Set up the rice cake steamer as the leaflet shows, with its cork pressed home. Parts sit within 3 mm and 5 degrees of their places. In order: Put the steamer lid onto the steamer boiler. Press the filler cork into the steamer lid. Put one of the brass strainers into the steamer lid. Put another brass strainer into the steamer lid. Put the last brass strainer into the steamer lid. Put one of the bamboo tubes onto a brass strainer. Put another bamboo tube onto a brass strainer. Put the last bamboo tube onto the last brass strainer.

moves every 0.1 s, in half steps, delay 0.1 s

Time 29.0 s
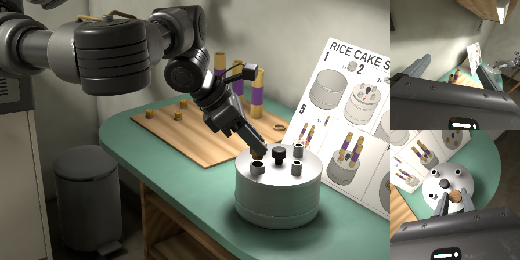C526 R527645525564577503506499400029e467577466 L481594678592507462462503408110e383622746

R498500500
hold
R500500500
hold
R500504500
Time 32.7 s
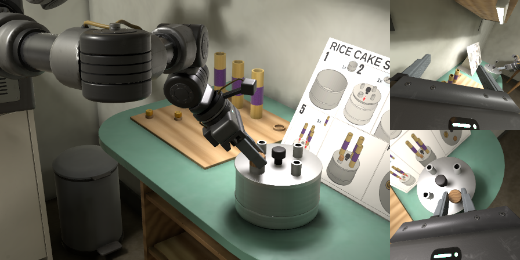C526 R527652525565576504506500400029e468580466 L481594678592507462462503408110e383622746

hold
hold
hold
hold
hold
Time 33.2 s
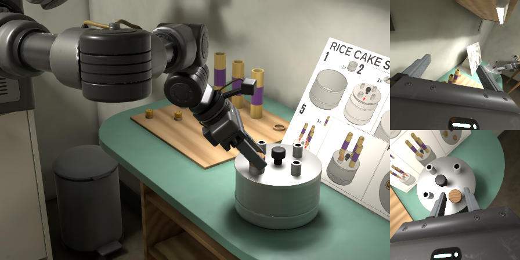C526 R527652525564577503506500400042e468580466 L481594678592507462462503408110e383622746

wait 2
R500486500500498500500
R500470504500496500500
R493454518500490500500
R484450539500486502497
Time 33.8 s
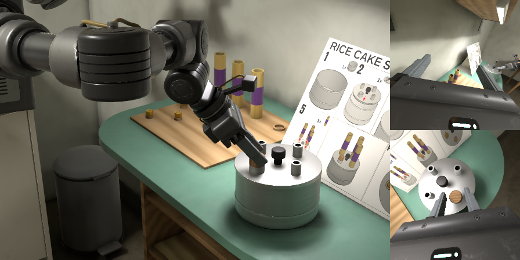C526 R527648526564577505508500400042e467578466 L481594678592507462462503408110e383622746

R473472571498484502500
R464502599498484502500e559458576
R461520612498484502500e570458597
R459522614500484504500
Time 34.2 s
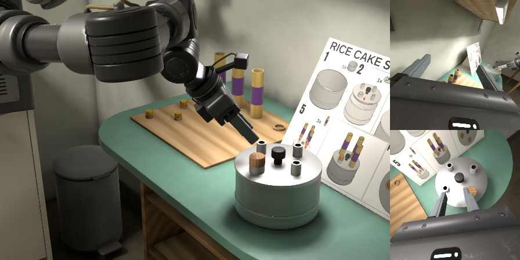C526 R521645541562577511519499402039e476571479 L481594678592507462462503408110e384622746

R457522612500484504500
R457522610500484502500
R457524610500484502500e551478632
R457524612500482502500e541482634
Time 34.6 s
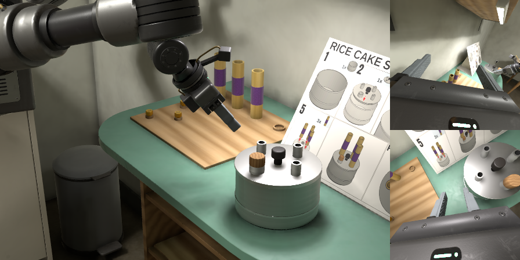C526 R513649563559579517529499404039e489566503 L481594678592507462462503408110e384622746

R455524612498482504500e535496632
R455522612498480504500e525504629
R457524610500482502500e515504627
R457524610500482502500e507508620
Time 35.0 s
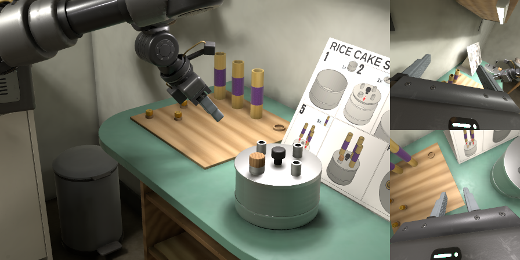C526 R504654586555580524541498409039e494565530 L481594678592507462462503408110e384622746

R457524610500482502500
R457522610500482502500
R457524610500484502500
R457524610500484502500
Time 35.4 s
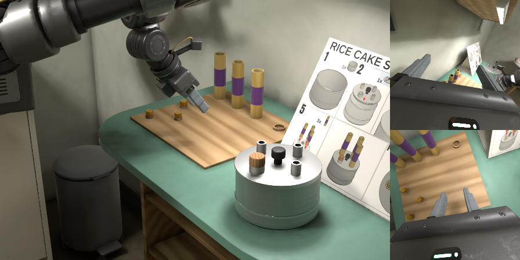C526 R496659608551581530552499414039e494569552 L481594678592507462462503408110e384622746

R455526610500482502500e482528593
R458528606500482502500e481530583
R464536591500482502500e485538563
R471546571500484502500
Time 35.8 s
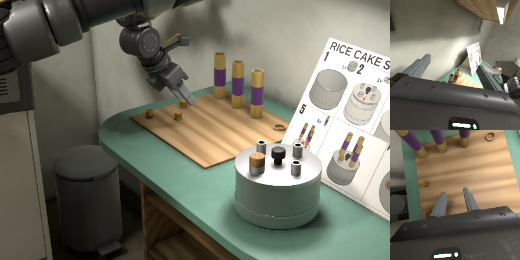C526 R487664630546582534561499421039e490576570 L481594678592507462462503408110e384622746

R484544541500488502500
R493532518
R500518502502496500500
R498510500
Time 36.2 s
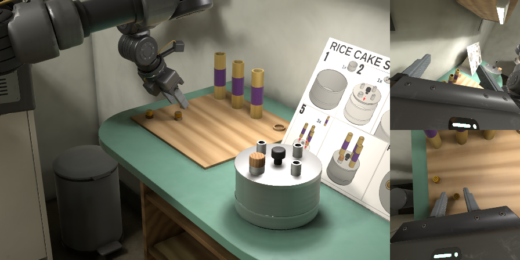C526 R484672638542583537567499425039e490583573 L481594678592507462462503408110e384622746

hold
hold
hold
R502508498
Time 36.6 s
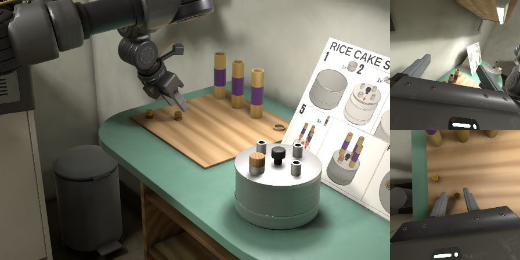C526 R484673638542582538567500426039e490583573 L481594678592507462462503408110e384622746

R502518498
R502526498
R502522500
R502514500
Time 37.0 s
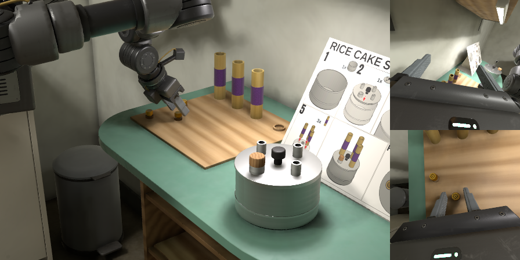C526 R485677638542582538567500426039e491587572 L481594678592507462462503408110e384622746

hold
hold
R498500500500500500461
hold
hold
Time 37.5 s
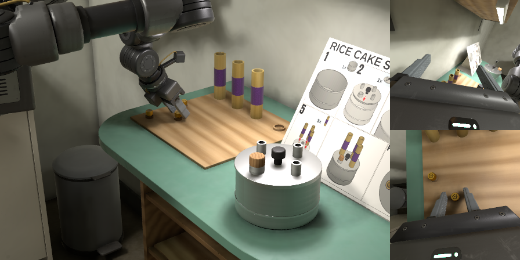C526 R485678638542582538567500426039e491588572 L481594678592507462462503408110e384622746

hold
hold
hold
hold
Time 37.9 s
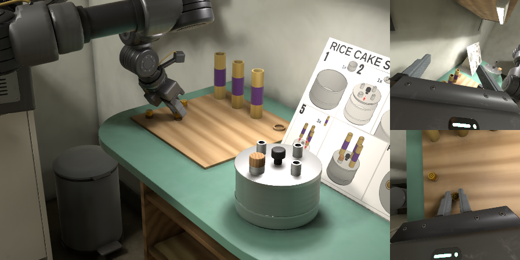C526 R485678638542582538567500426018e491588572 L481594678592507462462503408110e384622746

hold
R500486500
R502472498
R506452488500502500500
R515440475500504500500
R534446445500508500500e512446446
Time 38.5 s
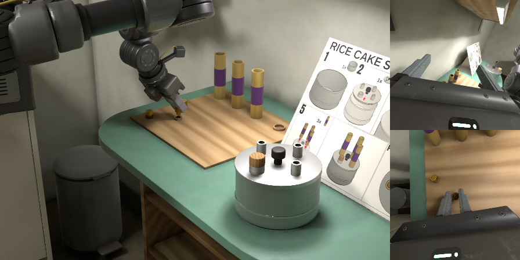C526 R485671637543582538567500426018e491581570 L481594678592507462462503408110e384622746

R551462420500514500500
R558474406500516502500
R560476402498516500500
R560476402498516500500
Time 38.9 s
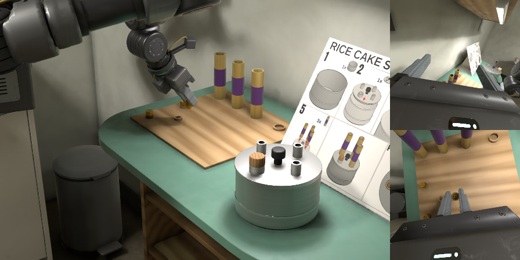C526 R495664621545582534560500420018e495574552 L481594678592507462462503408110e383622746

R558476404500516500500
R558476402500516500500e503484390
R560476402500516500500e496486392
R560476402500516500500e490488392
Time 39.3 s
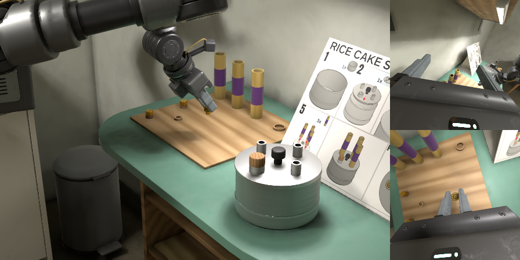C526 R507659601549582529551500414018e496571530 L481594678592507462462503408110e383622746

R560476404500516500500e484490393
R560476402498516500500
R558476402498516500500
R558474402500518500500
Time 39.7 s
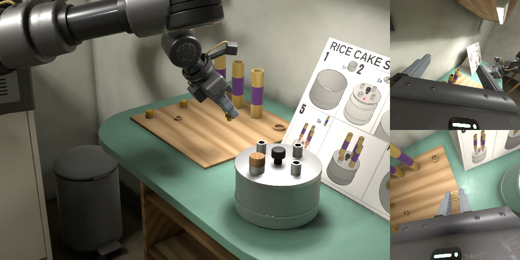C526 R519654582552583523541500409018e492570509 L481594678592507462462503408110e384622746

R558474404500518500500
R560472404500516500500e465498418
R560472404500516498500e463498422
R558470404500514498500e463502428
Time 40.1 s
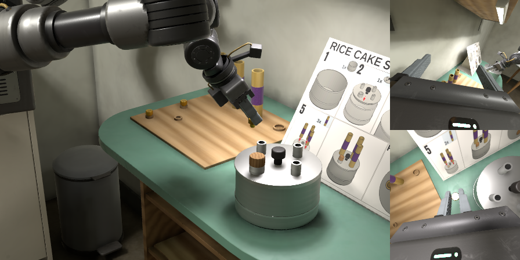C526 R531649563554583517530500405018e485570492 L481594678592507462462503408110e384622746

R556470406500514500500e465504436
R550472416500514500500e470502451
R543480428498512500500e477502465
R528496451498510500500
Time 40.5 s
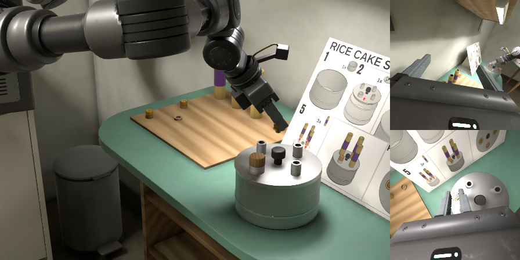C526 R541643545555582512521500402018e479571482 L481594678592507462462503408110e383622746

R515508475500508500500
R506510490
R502506496
hold
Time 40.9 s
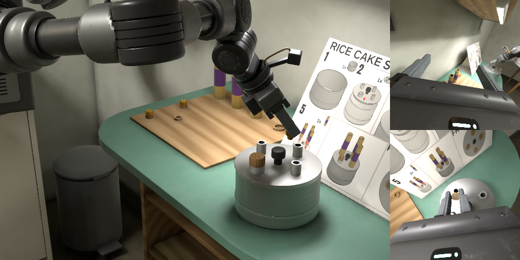C526 R544644540556583509517500401018e479572481 L481594678592507462462503408110e383622746

hold
hold
R512502502
R520506505
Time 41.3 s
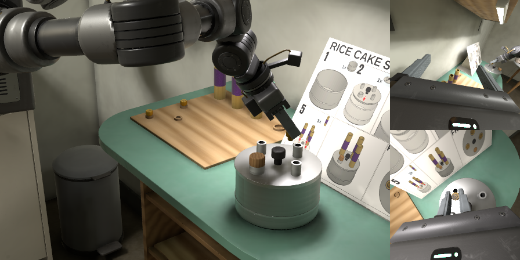C526 R545645540556582509517500401018e479573481 L481594678592507462462503408110e383622746

R522510505
R516512503
R508514502
R502516500
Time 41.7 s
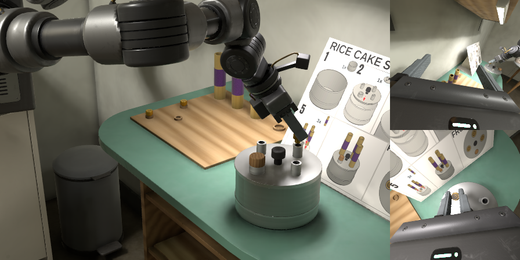C526 R548647540556583509517500401018e480574483 L481594678592507462462503408110e383622746

R500518500
R500516500
R500510500
hold
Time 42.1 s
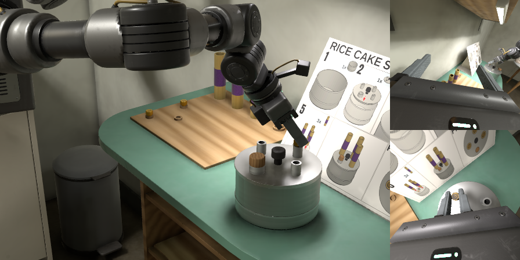C526 R549650540556583509517500401018e481576483 L481594678592507462462503408110e383622746

hold
hold
R500500500500500500514
hold
hold
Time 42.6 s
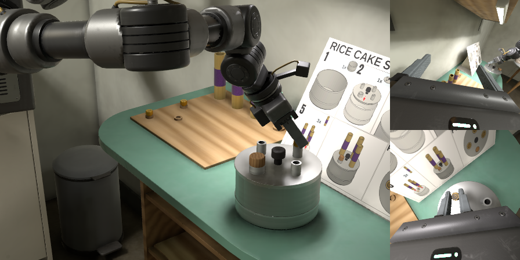C526 R549650540556582509517500401032e481576483 L481594678592507462462503408110e383622746

hold
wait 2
R500488500500498500500
R496472504500496500500
R485460517500492500500
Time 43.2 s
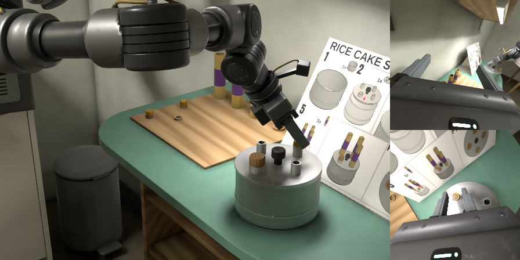C526 R548648541556583510518500402032e480575482 L481594678592507462462503408110e383622746

R468460539500488500508
R449480562500486500500e507474522
R435502581500484500500
R426518589498484500500 L500500502
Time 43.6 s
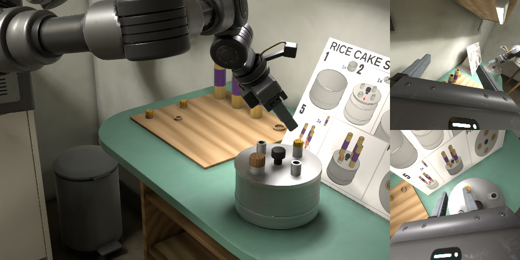C526 R539643552555582515527500404040e481570486 L481594678592507462462503408110e383622746

R426520591500486502500
R426520591500486502500
R426520591500486500500e531482577
R424522589500486500500
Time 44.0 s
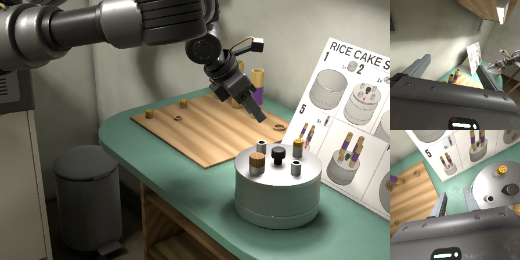C526 R525648570553582520537499407040e488568499 L481594678592507462462503408110e383622746

R424522591500486502500
R424522591500484502500
R424522591500484500500
R424522589500484500500e515492619
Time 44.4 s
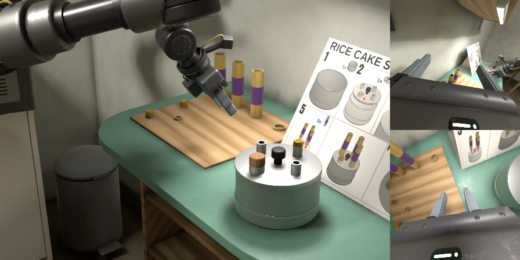C526 R510652588550583525546499411040e493567520 L481594678592507462462503408110e384622746

R424522591500484500500e509494622
R426522591500484502500e501498622
R424522591500484502500
R426522589500484500500
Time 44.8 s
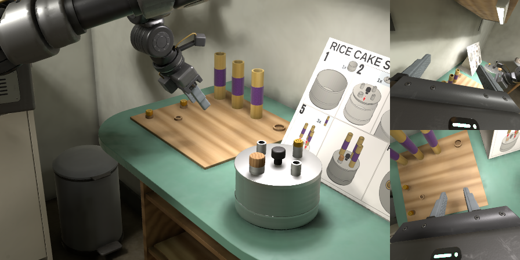C526 R495656606547583531555500417040e494566545 L481594678592507462462503408110e383622746

R424524589500484500500
R424522589500484500500
R424522589500486500500
R424524589500486500500e462516607
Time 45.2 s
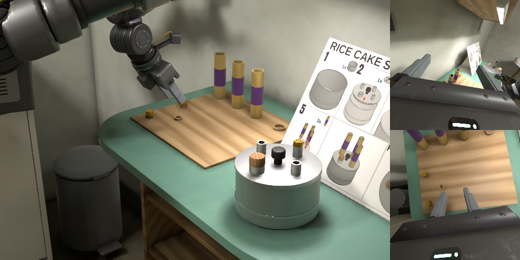C526 R480661624543583535564499423040e489569569 L481594678592507462462503408110e383622746

R426526587500484500500e458520598
R437536573500484500500e467532577
R452544556502486502500
R473542533502490500500
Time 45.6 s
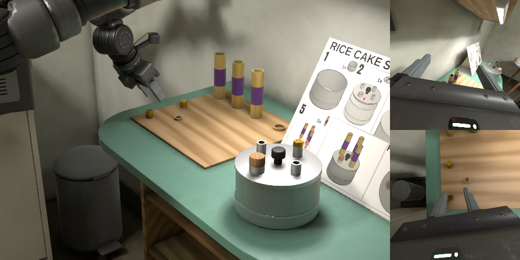C526 R467668639539583539571499430040e482575585 L481594679592507462462503408110e384622746

R487532513502494500500
R496520502500496500500
hold
R500504500
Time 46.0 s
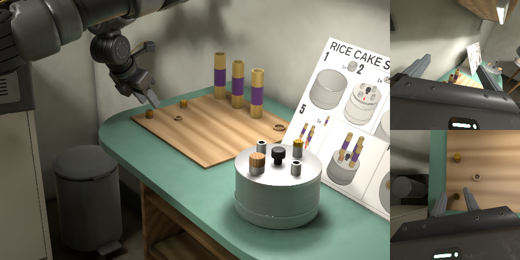C526 R465673641538583541574499432040e482580587 L481594678592507462462503408110e384622746

hold
R500500500
hold
hold
R500510500
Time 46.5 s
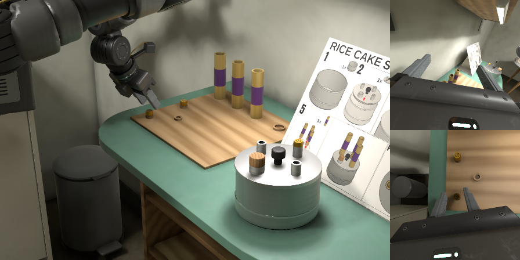C526 R465673641538583541574500432040e482580587 L481594678592507462462503408110e383622746

R502520500
R502524500
R502522500
hold
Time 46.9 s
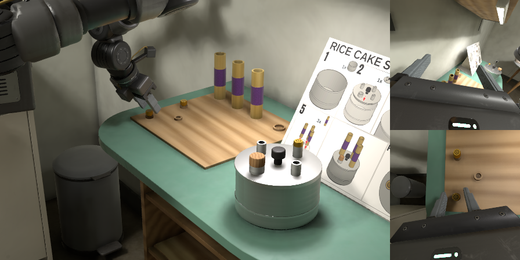C526 R466677642538583541574500432040e483584587 L481594678592507462462503408110e383622746

hold
R498500500
R498500500500500500460
hold
hold
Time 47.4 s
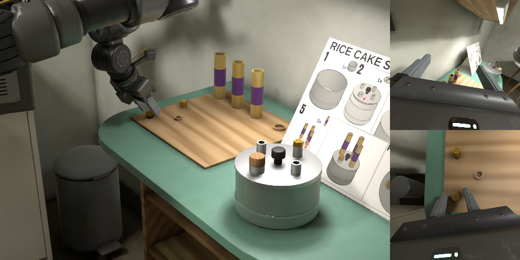C526 R465678642538583541574499432040e482585587 L481594678592507462462503408110e383622746

hold
hold
hold
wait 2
R500486498
